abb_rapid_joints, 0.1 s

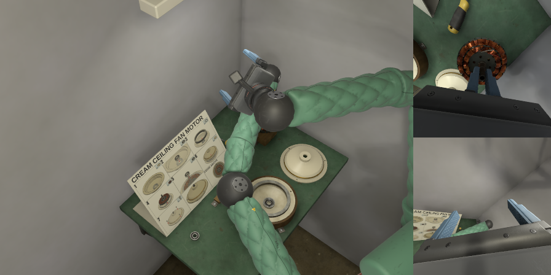R joints 157 13 -102 83 -99 96 -151, 659 37 1618, 89 -35 -31, -2 -69 72, 110. L joints 108 -10 -96 56 -70 92 -85, 829 -321 1029, 0 0 -100, 50 -86 0, 14. Torso joints 500. Camera 117 604 2392, 46 -39 -80, -68 -73 -4
T_ROB_R: MoveAbsJ [157.3,13.4,-102.2,83.4,-99.1,95.7,-151.2], vmax, fine, tool0;
T_ROB_R: g_MoveTo 110.0;
T_ROB_L: MoveAbsJ [108.4,-9.6,-96.5,55.7,-70.4,92.3,-85.1], vmax, fine, tool0;
T_ROB_L: g_MoveTo 14.3;
Set_torso [499.9];

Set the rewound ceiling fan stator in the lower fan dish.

T_ROB_R: MoveAbsJ [157.2,13.3,-102.2,83.4,-99.2,95.6,-151.1], vmax, fine, tool0;
T_ROB_L: MoveAbsJ [109.6,-6.1,-95.6,61.9,-69.8,92.3,-82.2], vmax, fine, tool0;
T_ROB_L: g_MoveTo 6.3;
